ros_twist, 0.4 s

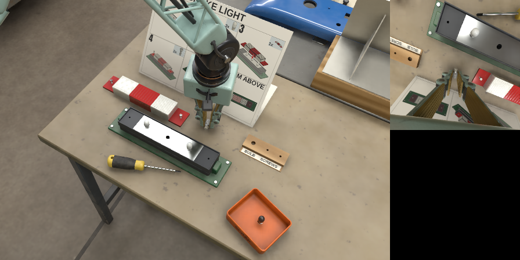R 844 -257 29, 12 3 -99, -26 96 0, 15. Camera 286 -509 890, 49 26 -83, 51 -86 3

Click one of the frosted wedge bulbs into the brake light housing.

twist: {linear: {x: -0.004, y: -0.002, z: 0.059}, angular: {x: 0.00, y: 0.00, z: -0.05}}
gripper: {position: 0.010}
